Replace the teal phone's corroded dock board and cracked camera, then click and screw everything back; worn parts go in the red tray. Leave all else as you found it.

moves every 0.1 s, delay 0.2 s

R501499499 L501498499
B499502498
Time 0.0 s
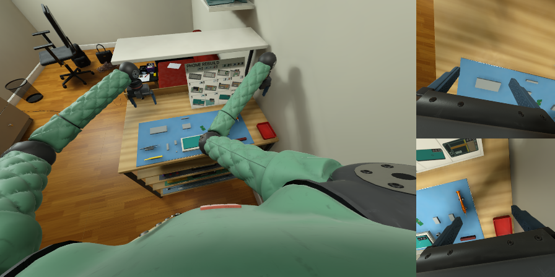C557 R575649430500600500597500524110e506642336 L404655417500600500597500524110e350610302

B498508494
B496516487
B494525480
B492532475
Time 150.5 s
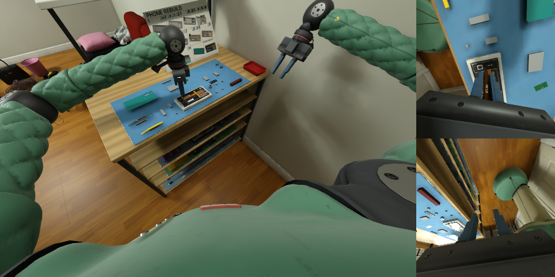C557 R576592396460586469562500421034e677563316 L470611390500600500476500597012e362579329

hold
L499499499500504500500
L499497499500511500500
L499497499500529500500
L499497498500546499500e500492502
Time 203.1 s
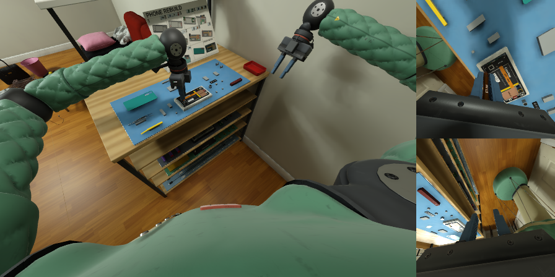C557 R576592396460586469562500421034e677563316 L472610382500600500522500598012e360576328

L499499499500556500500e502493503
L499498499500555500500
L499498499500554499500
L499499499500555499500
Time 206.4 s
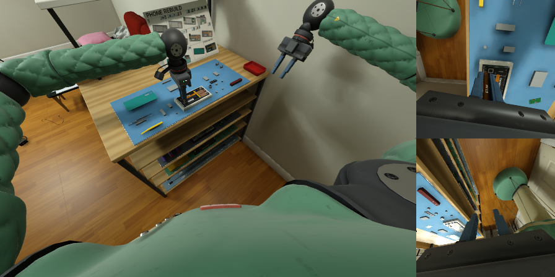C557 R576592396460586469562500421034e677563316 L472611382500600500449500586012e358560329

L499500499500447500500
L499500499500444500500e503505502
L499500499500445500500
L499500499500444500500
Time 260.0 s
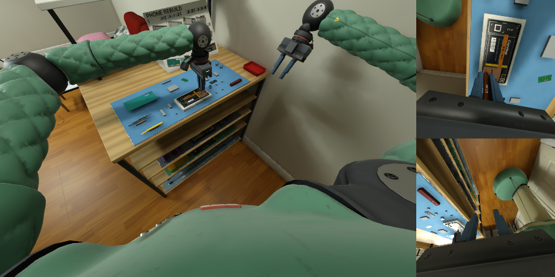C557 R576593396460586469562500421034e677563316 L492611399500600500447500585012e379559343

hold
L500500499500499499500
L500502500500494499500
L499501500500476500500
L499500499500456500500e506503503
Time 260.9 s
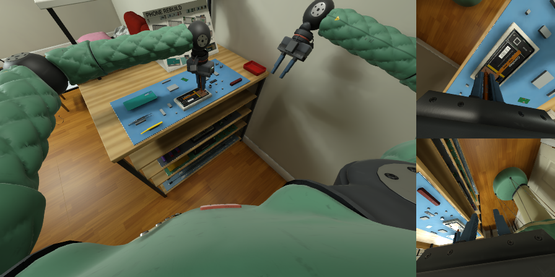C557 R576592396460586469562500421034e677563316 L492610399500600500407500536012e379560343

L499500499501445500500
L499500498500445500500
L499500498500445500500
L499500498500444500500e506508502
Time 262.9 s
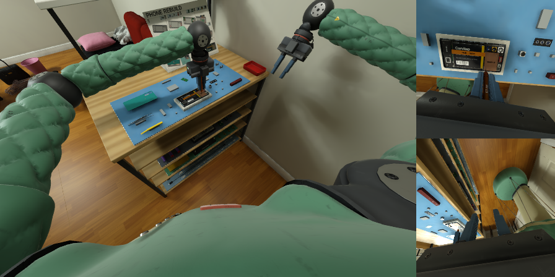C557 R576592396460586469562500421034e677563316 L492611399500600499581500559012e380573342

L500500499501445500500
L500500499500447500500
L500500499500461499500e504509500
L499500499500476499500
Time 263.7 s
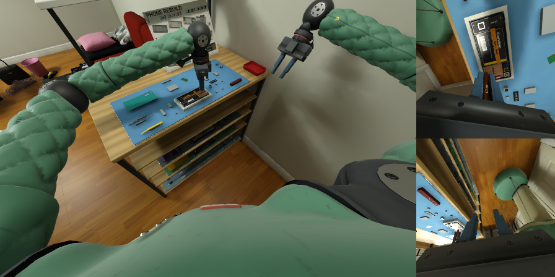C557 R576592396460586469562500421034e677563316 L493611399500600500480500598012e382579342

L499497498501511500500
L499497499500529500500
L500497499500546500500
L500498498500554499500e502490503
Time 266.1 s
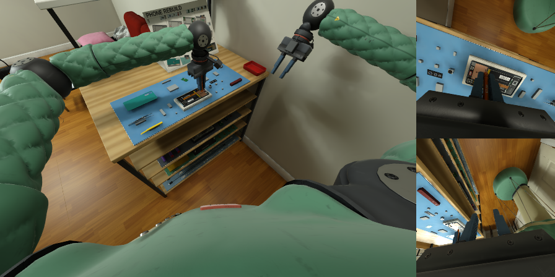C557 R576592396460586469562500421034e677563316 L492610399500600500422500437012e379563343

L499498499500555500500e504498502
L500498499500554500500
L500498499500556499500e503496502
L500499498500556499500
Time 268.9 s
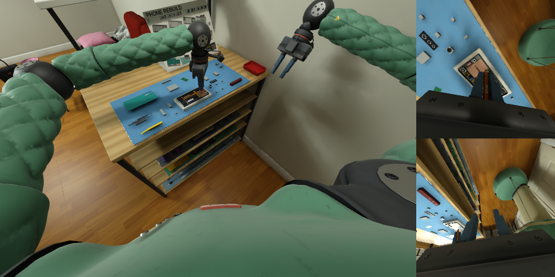C557 R576592396460586469562500421034e677563316 L492610399500600500493500400012e379565343

L500501498500443500500
L500501498499444500500e505511501
L500501499499446499500
L500501498500444499500
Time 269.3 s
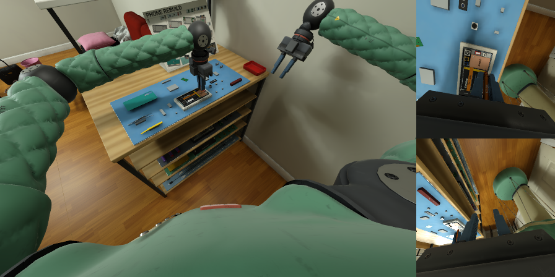C557 R576592396460586469562500421034e677563316 L492610399499600500569500427012e380568343

L500501498500444500500e505509501
L500501499500444500500
L500501499500444500500
L500501499500445500500
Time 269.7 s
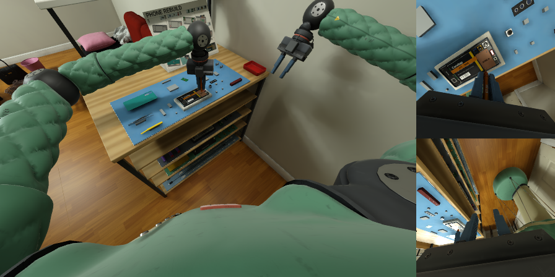C557 R576592396460586469562500421034e677563316 L492611399500600500600500502012e380571342

L500501499500444500500e507513501
L500501499500445500500
L500501499500445500500e505512500
L500501499500444500500
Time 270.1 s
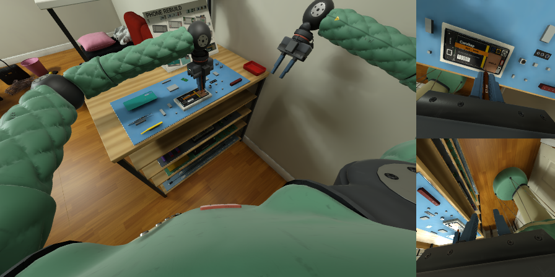C557 R576592396460586469562500421034e677563316 L492611399500600500566500575012e381575342

L500501499500447500500
L499501499501461500500
L499501499501476499500e503506500
L499501499500489499500
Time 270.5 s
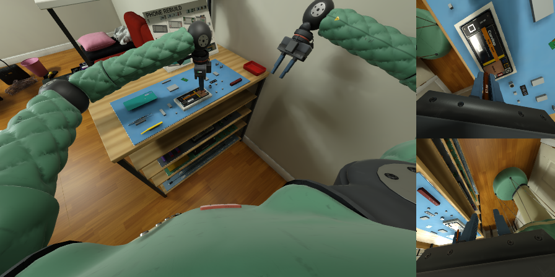C557 R576592396460586469562500421034e677563316 L493611399500600500494500600012e382579342

L500501499500496500500
hold
hold
L499499499500504499500
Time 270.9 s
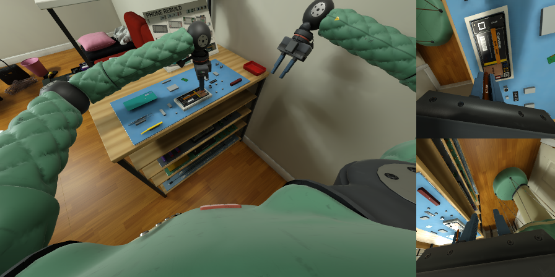C557 R576592396460586469562500421034e677563316 L493611399500600500479500598012e382580342

L499497499500511499500
L499497498500529500500
L500497498500546500500
L500498498500554500500e502490503
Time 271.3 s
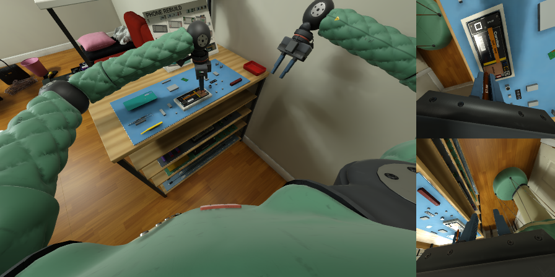C557 R576592396460586469562500421034e677563316 L493610399501600500492500600012e382579342

L499498499500555500500
L499498499500556499500
L499499499500556499500e503492503
L499498499500554500500
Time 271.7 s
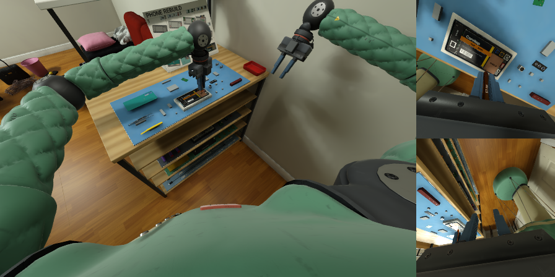C557 R576592396460586469562500421034e677563316 L492610399500600499566500575012e381575342

L499497498501554500500
L500499498500554500500
L499498499500555500500e504494503
L499498499500555500500
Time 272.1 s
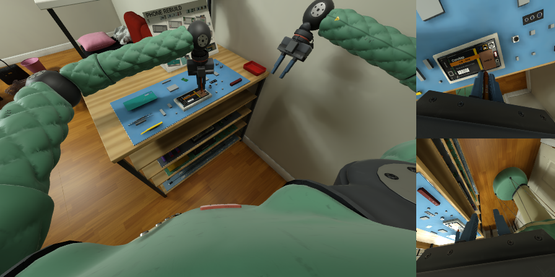C557 R576592396460586469562500421034e677563316 L492610398500600500600500503012e380572342

L499498499500555500500e504493503
L499499499500555500500
L499498499500554499500
L499498499500555499500e503496502
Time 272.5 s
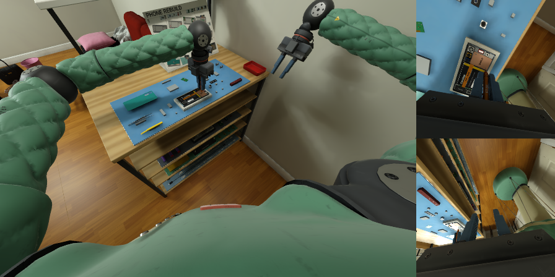C557 R576592396460586469562500421034e677563316 L492610399499600499569500428012e380568343

L499498499500556500500
L499499499501555500500
L500499499500554500500e503496502
L500498499500555500500
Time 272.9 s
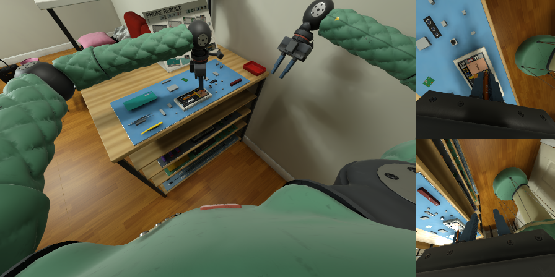C557 R576592396460586469562500421034e677563316 L492610399500600500494500400012e379565343

L500498499500556500500
L499499499500556500500e503496502
L499498499500555499500
L500498499500555499500
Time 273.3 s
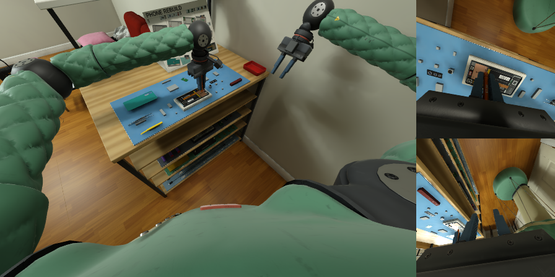C557 R576592396460586469562500421034e677563316 L492610399499600500422499437012e379563343

L500499499501555500500
L500499499501555500500e504498502
L500498499500555500500
L499497499500556500500
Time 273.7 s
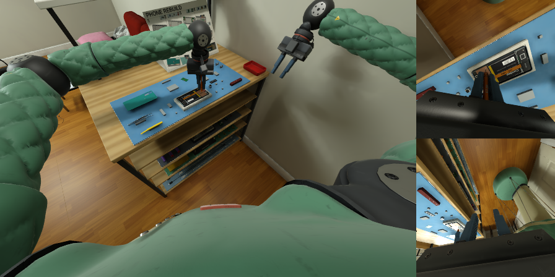C557 R576592396460586469562500421034e677563316 L493610399500600500401500514012e379561343

L499499498500552500500e504500502
L499499499500536499500
L499498499500518499500
hold
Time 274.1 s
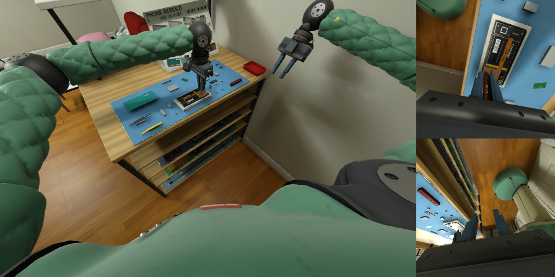C557 R576592396460586469562500421034e677563316 L493611399500600500440500580012e379560343

hold
L500498498500500500500
hold
hold
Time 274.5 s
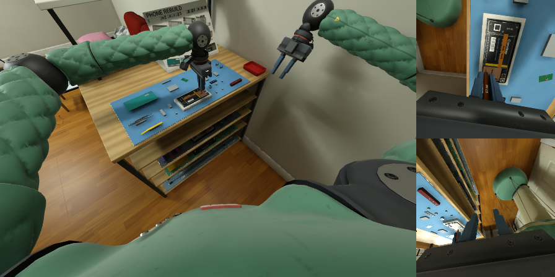C557 R576593396460586469562500421034e677563316 L493611399501600500448500585012e379560343

L499499499
hold
hold
L499499499
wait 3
L500500499500499500500
L500501499500495500500
L499501499500477500500e504502502
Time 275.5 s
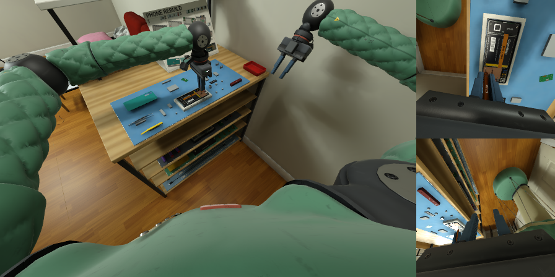C557 R576593396460586469562500421034e677563316 L493611399501600500448500585012e379560343

L499501499500457500500
L499501499500449500500
L499501499500446500500
L499501499500445500500e505507502
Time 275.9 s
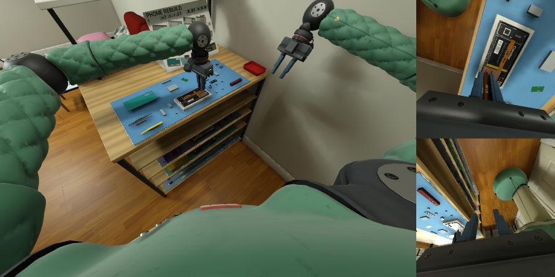C557 R576592396460586469562500421034e677563316 L493611399501600500423500564012e379560343

L499501499500446500500
L499501499500446500500
L499501499500446500500e505506502
L499501498500446500500
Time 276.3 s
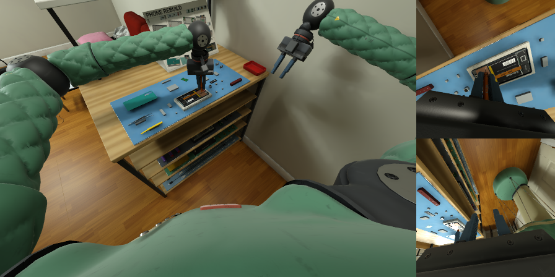C557 R576592396460586469562500421034e677563316 L492610399500600500401500489012e379562343

L499501498500446500500
L500501498500446500500
L500501499499447500500
L500501499499446500500e506508502
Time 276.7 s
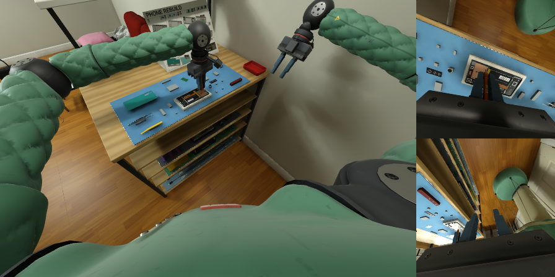C557 R576592396460586469562500421034e677563316 L492610399500600500439500421012e379564343

L500501498500447500500
L500501498500446500500
L500501498500447500500e505510501
L500501498500447500500
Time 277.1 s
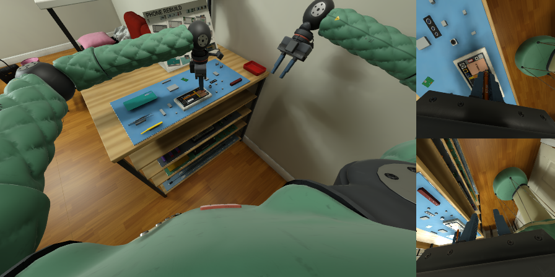C557 R576592396460586469562500421034e677563316 L492610399500600500515500401012e379566343

L500501498500446500500
L500501499500445499500e505510501
L500501499500446499500
L500501499500447500500
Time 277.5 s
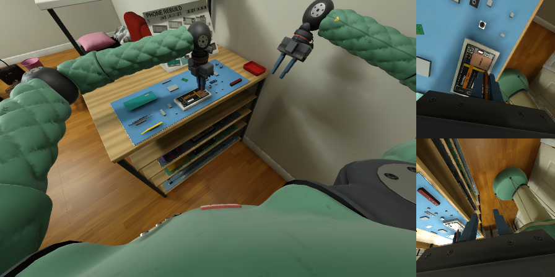C557 R576592396460586469562500421034e677563316 L492611399500600500581500441012e380570343

L500501499500446500500
L500501499500446500500e505509501
L500501499500446500500
L500501499500446500500
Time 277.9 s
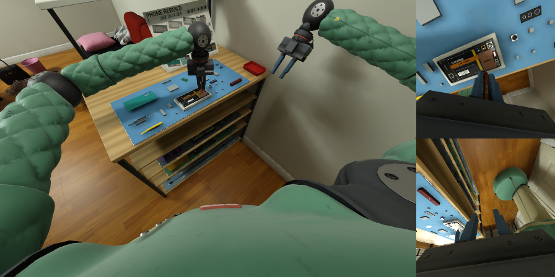C557 R576592396460586469562500421034e677563316 L492611399500600500599500517012e381573342

L500501498500446500500
L500501498500447500500e506513500
L500501499500449500500
L500501499500462500500
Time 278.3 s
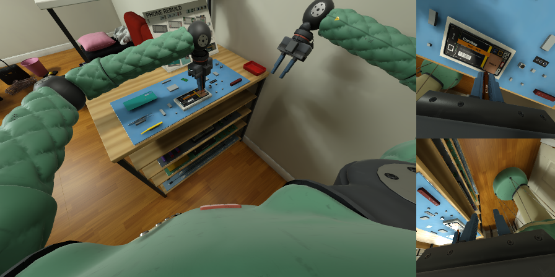C557 R576592396460586469562500421034e677563316 L492611399500600500556500583012e381577342

L499501498500477500500
L499501498501488499500
hold
hold
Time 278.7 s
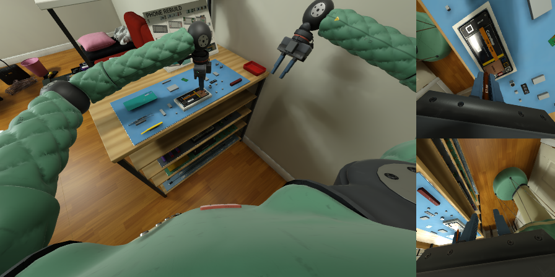C557 R576592396460586469562500421034e677563316 L493611399500600500503500600012e382580342

L500501499
L500500499
L500496499
L500490499500501500500
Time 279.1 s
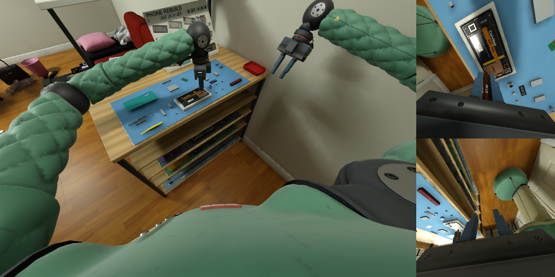C557 R576592396460586469562500421034e677563316 L493611399501600501499499600012e382581342

L502487500500504500500
L504489502500509500500e509492506
L508493505500518500500e513491508
L513496508500526500500e516492509
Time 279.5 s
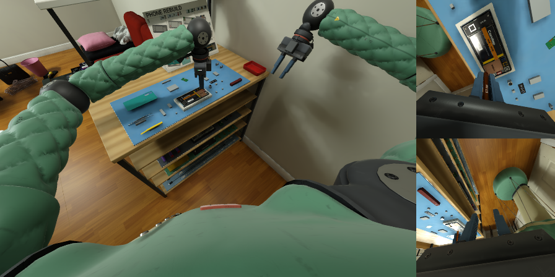C557 R576592396460586469562500421034e677563316 L493608399500600500502500600012e383579342

L517499510500532500500e522493511
L518499513500536500500e523493511
L518498513501538500500e525494511
L519498512501539500500e524493510
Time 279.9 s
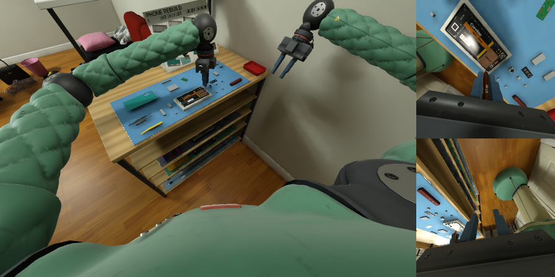C557 R576592396460586469562500421034e677563316 L498607403500600500538500593012e388574345

L519498512500538499500e525492510
L518498513500538499500
L519498513501538500500
L519499513501539500500
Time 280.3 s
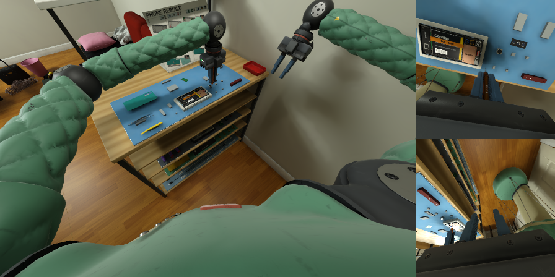C557 R576592396460586469562500421034e677563316 L507607409500600499582500557012e396571349

L519498512500539500500
L518498512500538500500e528493508
L519498512501538500500e527492507
L519498513501539499500e528492507
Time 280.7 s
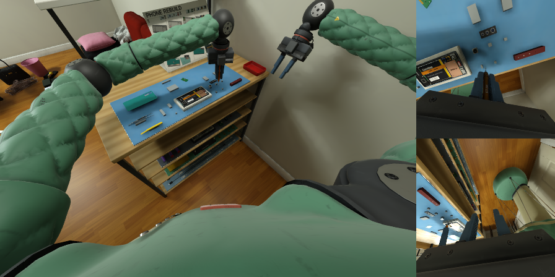C557 R576592396460586469562500421034e677563316 L515607415500600499600500503012e406568353

L519498513500539499500
L519498513500538500500
L518498513501538500500
L519498513501539500500
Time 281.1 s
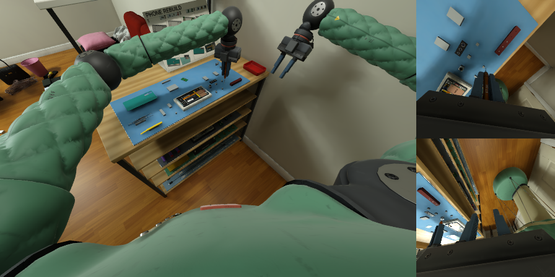C557 R575592396460586469562500421034e677563316 L523606421500600499585499448012e415563355

L519498512501539500500e533495504
L519498512501538500500e533494503
L518498512501537499500e533495503
L519498513500538499500
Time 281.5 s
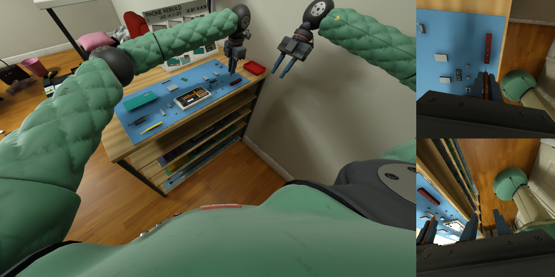C557 R575592396460586469562500421034e676563316 L532607427500600499543500410012e426561357

L516498512501534500500
L515498510501531500500
L510499507501523500500
L507501504500516500500
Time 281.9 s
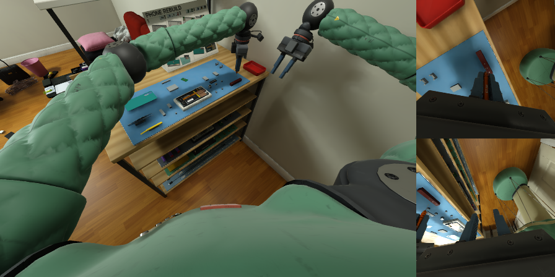C557 R575592396460586469562500421034e676563316 L540607433500600499490499401012e437558358

L504506501500509500500
L502511500500504500500
L500510499
L499506499
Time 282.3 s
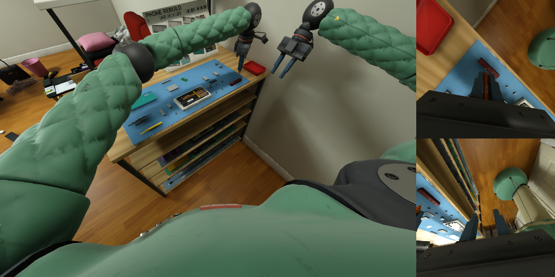C557 R575592396460586469562500421034e676563316 L543608436500600499464499407012e443559358

hold
L499499498
hold
hold
